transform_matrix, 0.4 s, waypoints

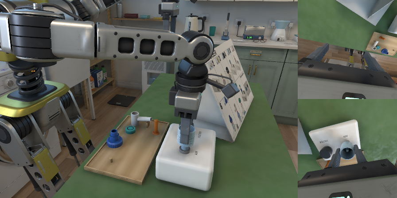R 592 -159 953, 0 0 -100, 0 -100 0, 41. L 441 268 1118, 0 0 -100, 0 -100 0, 110. Camera 638 -601 1251, -28 86 -43, 95 31 1
right matrix: 1.000 0.001 0.003 0.592 0.001 -1.000 0.001 -0.159 0.003 -0.001 -1.000 0.953; gripper: 0.041
left matrix: 1.000 0.000 0.000 0.441 0.000 -1.000 0.000 0.268 0.000 0.000 -1.000 1.118; gripper: 0.110

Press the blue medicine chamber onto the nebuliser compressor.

right matrix: 1.000 0.001 0.003 0.593 0.001 -1.000 0.001 -0.160 0.003 -0.001 -1.000 0.955; gripper: 0.056
